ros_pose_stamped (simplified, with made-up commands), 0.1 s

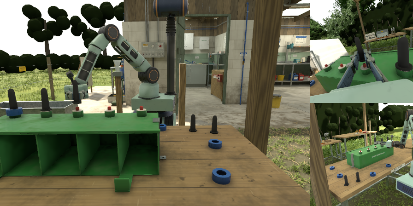R 655 -155 216, 87 49 5, 49 -87 0, 19. Base. Camera 1346 255 350, -96 -16 -21, -16 99 -1
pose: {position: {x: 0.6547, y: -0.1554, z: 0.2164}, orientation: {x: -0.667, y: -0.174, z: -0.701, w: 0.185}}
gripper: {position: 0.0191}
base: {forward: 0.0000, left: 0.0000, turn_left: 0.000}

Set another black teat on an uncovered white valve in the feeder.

pose: {position: {x: 0.6547, y: -0.1555, z: 0.2104}, orientation: {x: -0.667, y: -0.174, z: -0.700, w: 0.185}}
gripper: {position: 0.0179}
